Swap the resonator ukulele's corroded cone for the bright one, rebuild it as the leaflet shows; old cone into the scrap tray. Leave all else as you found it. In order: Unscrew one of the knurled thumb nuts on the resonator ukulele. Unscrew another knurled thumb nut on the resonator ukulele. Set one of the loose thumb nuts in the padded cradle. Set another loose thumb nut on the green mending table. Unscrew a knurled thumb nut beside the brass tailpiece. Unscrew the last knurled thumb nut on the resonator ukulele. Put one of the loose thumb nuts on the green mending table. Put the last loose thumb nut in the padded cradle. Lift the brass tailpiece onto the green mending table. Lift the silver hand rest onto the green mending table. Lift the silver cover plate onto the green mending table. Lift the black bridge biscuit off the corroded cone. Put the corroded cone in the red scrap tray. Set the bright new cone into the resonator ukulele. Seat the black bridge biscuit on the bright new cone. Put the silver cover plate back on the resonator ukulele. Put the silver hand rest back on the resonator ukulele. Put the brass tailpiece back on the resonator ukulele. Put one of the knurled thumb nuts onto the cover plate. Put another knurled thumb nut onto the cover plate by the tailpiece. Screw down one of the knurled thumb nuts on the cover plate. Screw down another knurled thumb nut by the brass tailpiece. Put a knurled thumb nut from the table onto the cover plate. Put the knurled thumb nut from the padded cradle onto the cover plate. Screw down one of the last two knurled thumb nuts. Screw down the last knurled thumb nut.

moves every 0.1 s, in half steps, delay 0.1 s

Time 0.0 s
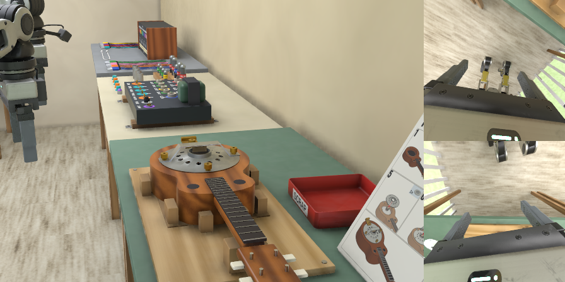C519 R417578460500600500452500588110e398546394 L396575541500600500548500412110e327534557

hold
R500496500 L500496500
R500486500e500486500 L500486500e500486500
R500470500e500468500 L500470500e500468500
R500458500e500458500 L500458500e500458500
R500450500e500456502 L500450500e502458498
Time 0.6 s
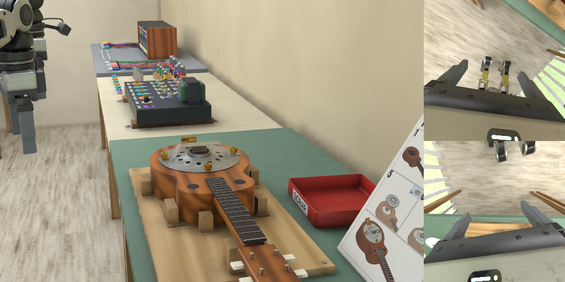C519 R417573460500600500452500588110e398542394 L396570541500600500548500412110e327531557

R500452500e500458502 L500452500e502458498
R500458500e500458500 L500458500e500458500
R500458500e500458500 L500458500e500458500
R500460500e500458500 L500460500e500458500
R500460500e500458500 L500460500e500458500
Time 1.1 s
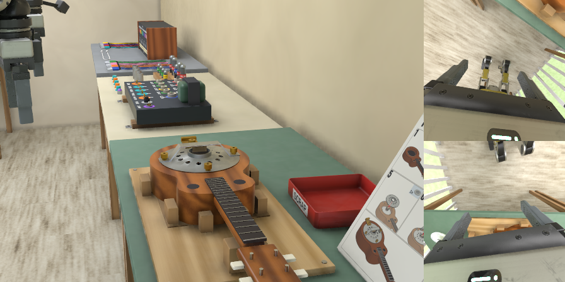C519 R417561460500600500452500588110e398530394 L396557541500600500548500412110e328519557

R500460500e500458500 L500460500e500458500
R500456500e500458500 L500456500e500458500
R500458500e500458500 L500458500e500458500
R500466500e500462498 L500466500e500460502
R500480500e503470496 L500480500e499468504
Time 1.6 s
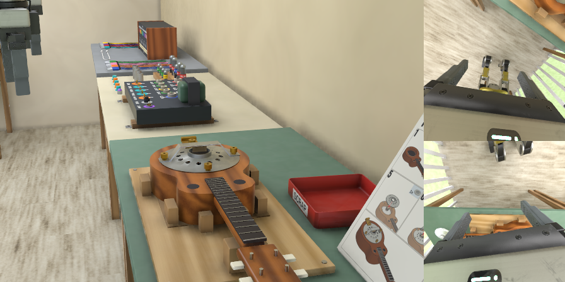C519 R417549460500600500452500588110e398518394 L396545541500600500548500412110e328508557

R500492500
hold
hold
hold
hold
B505500498
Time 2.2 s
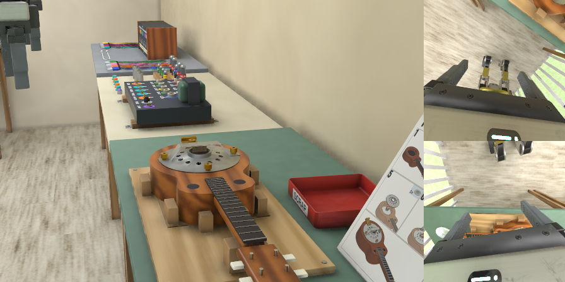C519 R417547460500600500452500588110e398515394 L396544541500600500548500412110e327504557

L500498500 B516500493
B530500486
B542499480
R504502501 B551499475
B557498472
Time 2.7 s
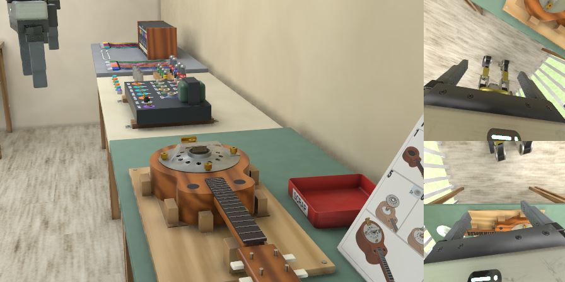C519 R424547461500600500455500589110e406515396 L406543543501600500545500411110e341504562

L502500498 B560498472
B559499473
B553499475
B545499478
L496498499 B534499483
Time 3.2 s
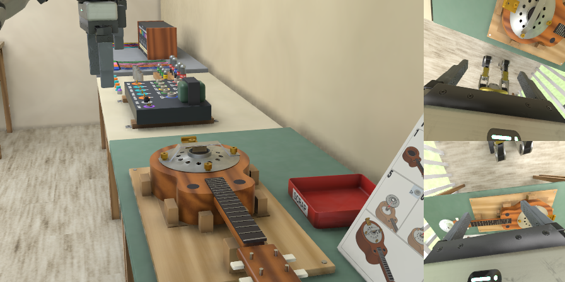C519 R454548464500600500465500594110e426515400 L446544547500600500535500406110e380504572

B521500490
B509500498
B510500509
B523500522
R505502503 B539501534
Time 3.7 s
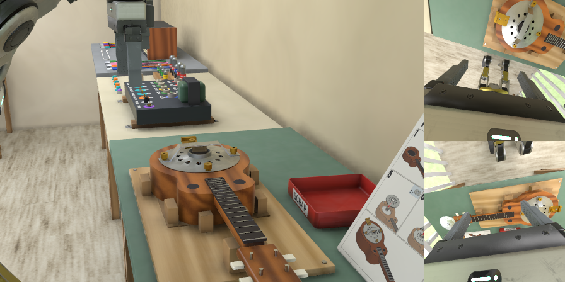C519 R464547464500600500468500595110e435515403 L458544547500600500532500405110e393504576

R509504506 L507506505 B550502542
L501502504 B553502545
B549502542
B539501534
B524501521
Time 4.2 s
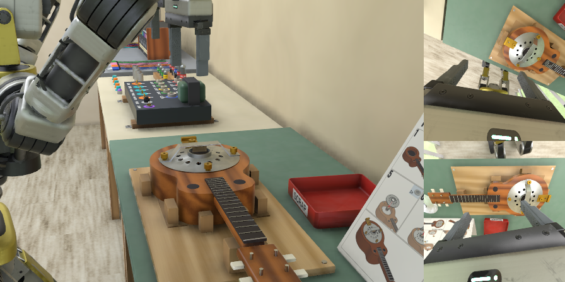C519 R488547487500600500455500589110e471515424 L470544569500600500545500411110e402504588

hold
R495498495 L497498495
hold
hold
hold
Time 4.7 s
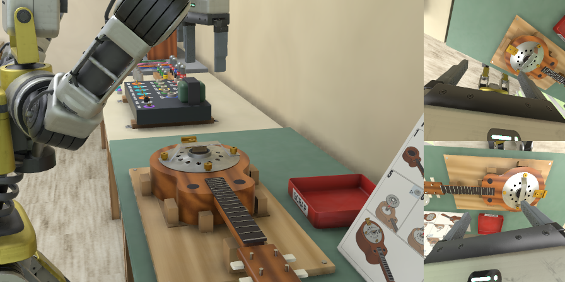C519 R496547496500600500450500587110e479515430 L474543577500600500549500413110e405504592

hold
hold
hold
R504510509500524500460
R507522518500550500460e510502510
R511532527500574500460e515504517
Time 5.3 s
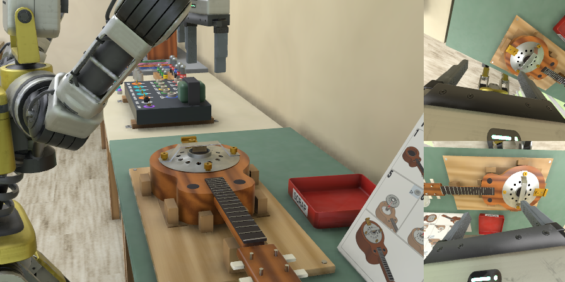C519 R496548497500600500457500590108e479514430 L474544577500600500549500413110e405504592

R514538531500592500460e516504522
R516542534500600500460e513500525
R515542536500602500487e515500527
R515542536500602500500e517504528
R515542536500602500500e515502527
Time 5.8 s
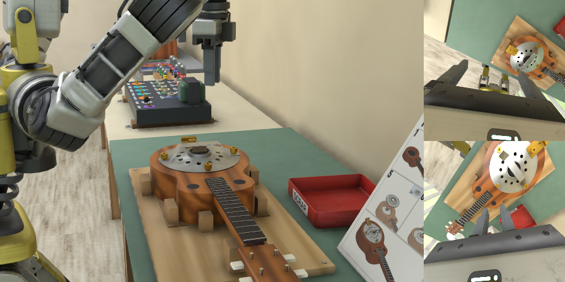C519 R500559506500600500539500592026e483515437 L474544577500600500549500413110e405504592

R513542535500602498500e515504527
R513542535500602498500e515504529 L500502498500500500460
R516542534502602500500e510500533 L500510492500504500460
R516540534502602500500e512502533 L500520482500510500460
R513540535500602500500e511500537 L499536463500516500460
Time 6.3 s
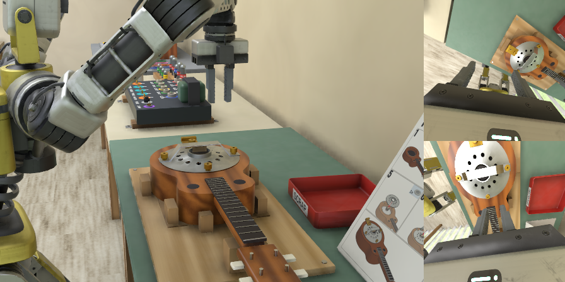C519 R504569515500600500596500529026e487516445 L474544577500600500549500413080e405504592

R515542536500602500500e513506537 L498552447500524500470
R515542536500602498500e515510538 L496562436500528500500
R516542534500602498500e517514536 L497566432500530500500
R516542534500602500500e517518536 L498568430500530500500
R515542536500602500500e515518538 L499570433498530500500
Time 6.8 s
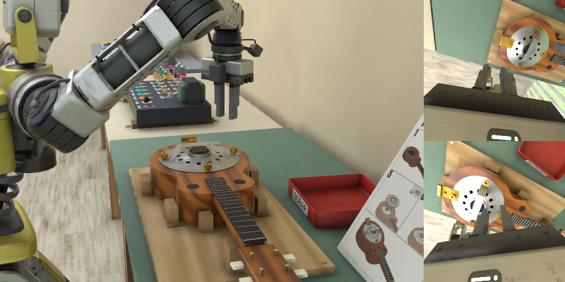C519 R508582525500600500572500430026e491518456 L473559562500600501527501404025e407504591

R515542536500602498500e515522536 L499568433498530500500
R514542533500600498500e511518537 L497568432500530500500
R511544529502584500500e512520531 L498568430500530500500
R510542522502564500500e514522523 L498568430500532500500
R506526511500536500500e509514514 L497566432498532500500
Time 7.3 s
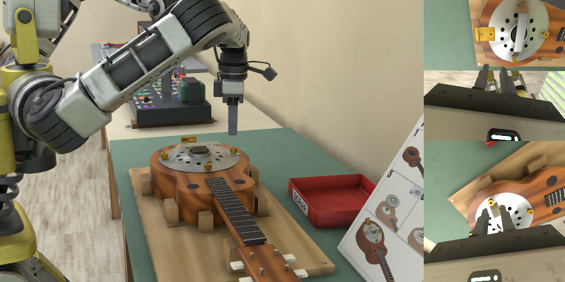C519 R512594534500600500488500401026e495523466 L473578543500600501499501400025e417507586

R502508502e503504505 L497566434498530500500
L497564444500524500500
R500500500500500500500 L498558457500518500500
L500536478
hold
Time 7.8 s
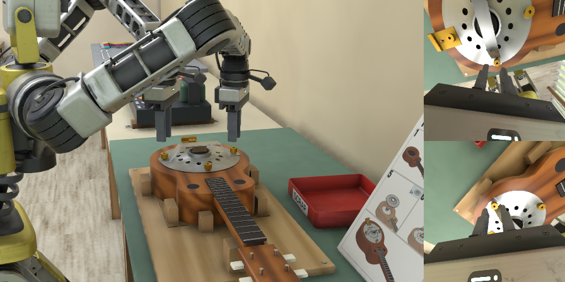C519 R513598536500600500472500404026e496525468 L472596526500600500473500404025e429513577

L500500500500500500500
hold
hold
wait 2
R498514498 L500514500
R498530498 L500528500
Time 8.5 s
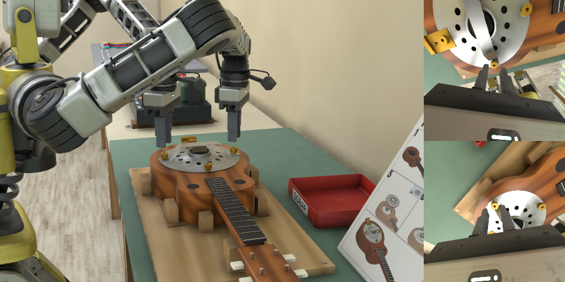C519 R513598536500600500472500404026e496525468 L472598526500600500472500404025e430514576

R500532500 L500532502
R500526500 L500524500e505506495
L498514500e501502496
R500504500 L500504500
hold
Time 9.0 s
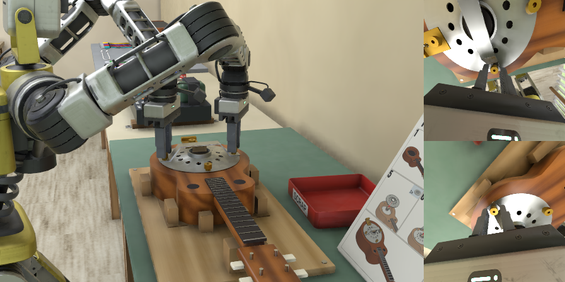C519 R513604536500600500472500404026e498528468 L472604526500600500473500404025e432516575

R500500500500500500474 L500500500498500500475
R500500500 L500500500
hold
hold
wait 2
R500500500500460500500 L500500500500462500500
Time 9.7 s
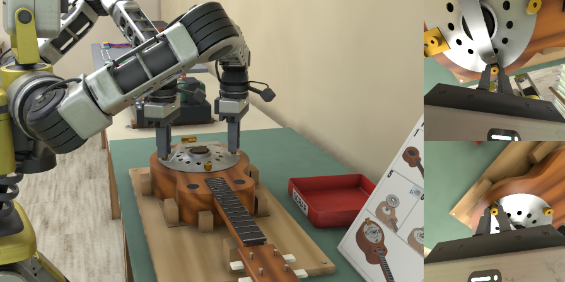C519 R513604536500600500472500404016e498528468 L472604526500600500473500404016e432516576

R500500500500422500500 L500500500500424500500e488476469
R500500500500410500500 L500500500500410500500
R500500500500408500500 L500500500500408500500e485476462
R500500500500408500500 L500500500502408502500
R500500500500416500500 L500498500500416500500
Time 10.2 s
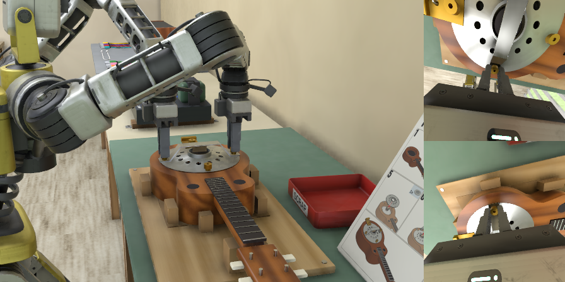C519 R513604536500600500527500404016e500532467 L472604526500600500526499404016e429511569

R500500500500448500500 L500498500500448500500
R500500500500490500510 L500500500500490500510
R502500500500546500507e493486505 L498500500500546500507
R504500501500592500500 L496500499500592500500
R504500501500610500500 L496500501500612500500e519528547
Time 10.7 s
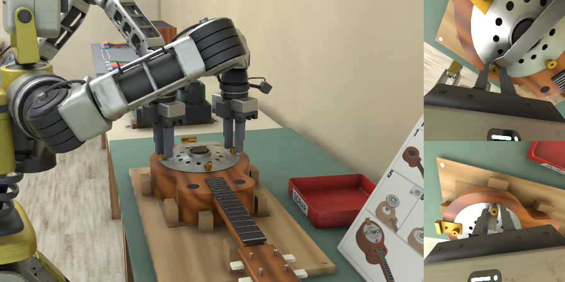C519 R513604536500600500557500418023e501533467 L472604526500600500557500418023e428509567

R504500499500614500500 L495500503500614500500
R505500495500614500500 L497500504500614500500e516530542
R503500496500606500500e496494497 L497500505500606500500
R500500498500566500500 L497500504500566500500
R500500498500516500477 L500500500500516500477
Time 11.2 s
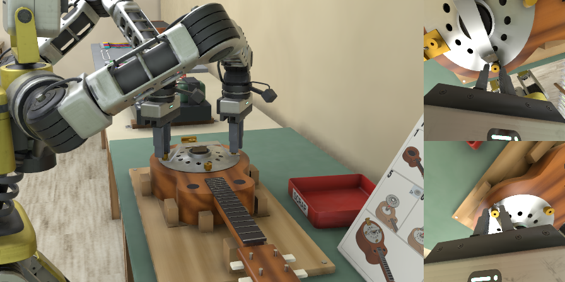C519 R514604535500600500458500409023e498529468 L471604526500600500457500410023e432517579

R500500500500460500500 L500500498500460500500
R501500504500418500500 L499500496500416500500e488472469
R501500506500400500500 L499500494500400500500
R499500506500396500500 L501500494502398500500e482470458
R497500505500396500500 L501500494502396500500
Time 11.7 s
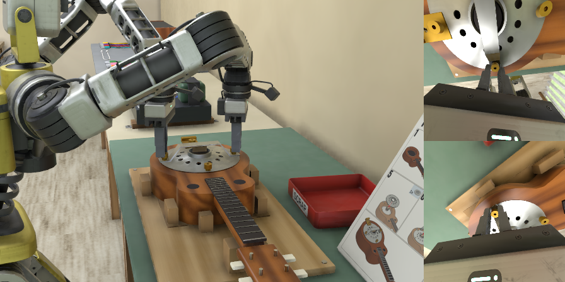C519 R514604536500600500498500400017e500532467 L471604526500600499497499400017e431514575

R497500505500398500500 L503500495500396500500e483474454
R495500503500398500500 L503500496500398500500e487480463
R495500503500404500500 L505500497502404500500e496492481
R498500502500440502500 L502500498502440500500
R498500500500486502510 L502500500500488500510
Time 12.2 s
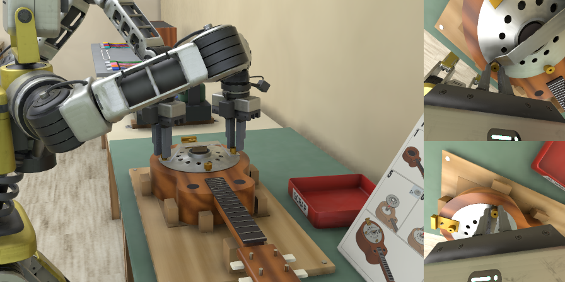C519 R514604537500600500581500441017e503537467 L471604524500600500581500441017e427508565

R500500498500540500506 L500500502500542500506
R503500496500582500500 L495500503500582500500
R503500496500600500500e491480502 L495500505500600500500
R503498496500604500500 L497500505500604498500
R501498494500604500500 L499500504500602498500e515528538
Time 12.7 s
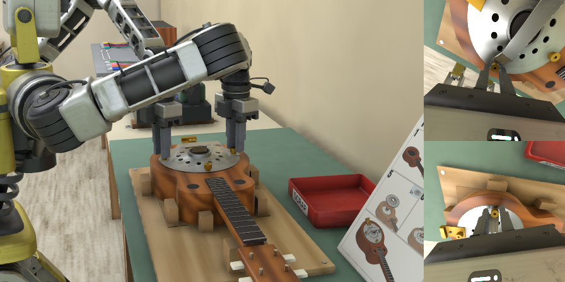C519 R514604536500600500549500413023e502535467 L471604525500600500548500413023e430512572

R501500494500602500500 L501500504500602500500
R499500496500602500500 L501500504500602500500e514530531
R498500498500596500500 L501500506500596500500
R499500496500560500500 L499500504500560500500
R500500498500514500477 L500502500500512500477
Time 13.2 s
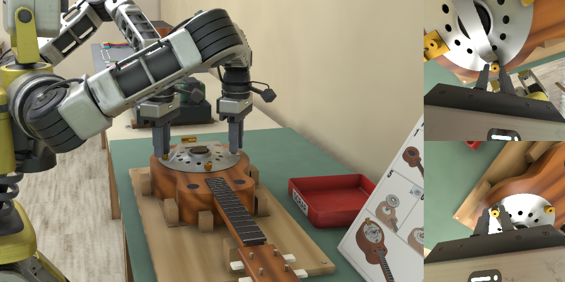C519 R514604535500600500457500410023e499530467 L471604526500600500456500410023e434521582

R502500502500460500500 L500500498500458500500e493484482
R501500504500416500500e506514499 L499500496500416500500
R501500504500400502500 L499500494500400500500
R499500506500396500500 L501500494500398502500e487470463
R499500506500396500500 L501500494500396502500
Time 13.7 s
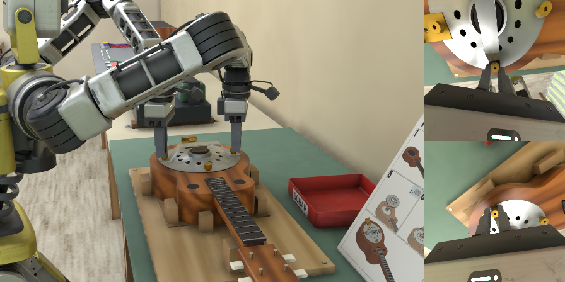C519 R514604536500600500488500401017e500532467 L471604526500600500488500401017e432517578

R497500505500398500500 L503500495502396500500
R497500504500398500500 L503500496502398500500e483472454
R497500504500404500500 L505500497500404500500
R498500502500440500500 L502500498500440500500
R500500500500486500510 L500500500502488498510
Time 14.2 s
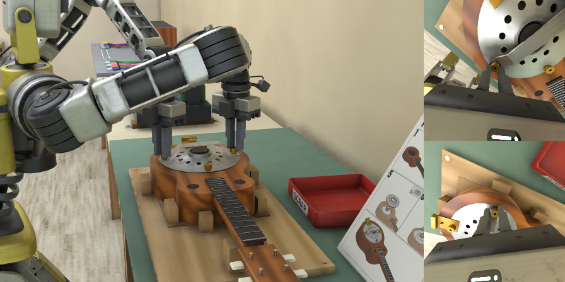C519 R514604537500600500581500441017e503537467 L471604524500600499581500441016e428509567

R500500498500540500506e496488501 L498500502502542498506
R502500498500582500500 L497500504500584500500
R502500498500600500500 L497500505500600502500e516526544
R505500497500604500500 L499500506500602500500
R502500492500604500500 L499500504500602500500e515528538
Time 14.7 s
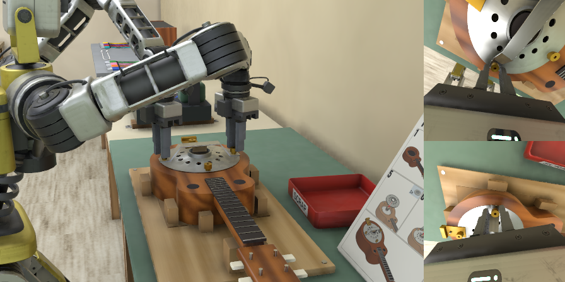C519 R514604537500600500549500413023e502535467 L471604525500600500548500413022e430513572

R501500494500604500500 L499500506500602500500
R499500496500602500500e487476504 L499500504500604500500e514530533
R499500496500596500500 L501500504500596500500
R498500498500560500500 L502500502500558500500
R500500500500512500477 L500502500500512500477
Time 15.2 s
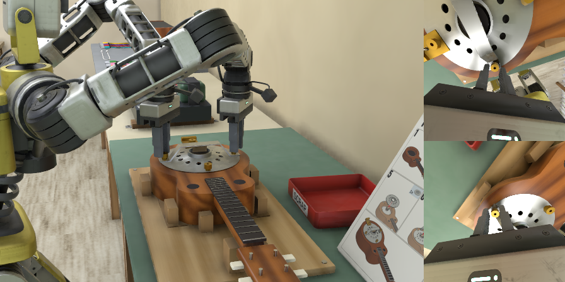C519 R514604535500600500456500410023e499530467 L471604526500600500456500410022e434521582

R500500500500458500500 L500500498500460500500e493482486
R502500502500418500500 L499500496500418500500
R501500504500400500500 L499500496500400500500e486468467
R499500506500396500500 L499500494500396500500
R499500506500396500500 L501500494500396500500e485470460
